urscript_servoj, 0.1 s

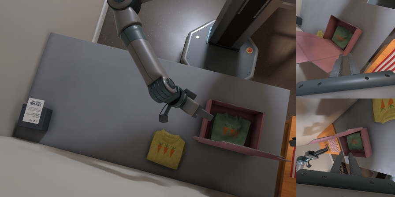R joints 70 52 -73 97 114 -60 59, 629 -163 293, 5 73 -68, -41 -60 -68, 23. L joints 93 53 -113 100 -67 42 -109, 628 220 220, 13 -55 -83, -60 63 -50, 20. Torso joints 840. Base. Camera 797 -349 1245, -18 -5 -98, -27 96 0
servoj([1.2143, 0.9076, -1.2674, 1.6926, 1.9829, -1.0406, 1.0240]) # right
rq_move(209) # right
servoj([1.6228, 0.9325, -1.9750, 1.7420, -1.1645, 0.7266, -1.9104]) # left
rq_move(215) # left
set_torso([0.840])
set_base([0.000, 0.000, 0.0000])

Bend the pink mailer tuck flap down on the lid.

servoj([1.2364, 0.8665, -1.2524, 1.5622, 2.1690, -1.0696, 1.3665]) # right
servoj([1.5360, 0.9502, -1.8856, 1.5773, -0.8598, 0.8102, -1.8293]) # left
rq_move(209) # left
set_base([0.000, 0.000, 0.0003])
